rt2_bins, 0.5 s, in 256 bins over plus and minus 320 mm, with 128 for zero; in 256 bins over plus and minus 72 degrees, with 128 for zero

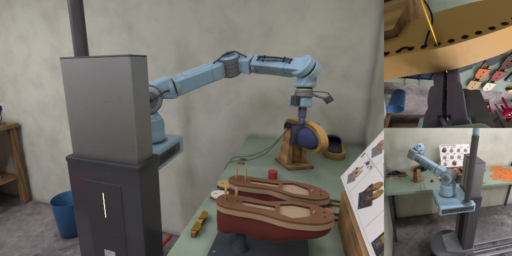R 207 -587 1006, -14 1 -99, -86 -50 12, 2. Base. Camera -826 -557 1222, 90 36 -24, 37 -93 -2

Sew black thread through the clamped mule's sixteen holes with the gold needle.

0 125 133 128 128 128 128 255 128 128 128
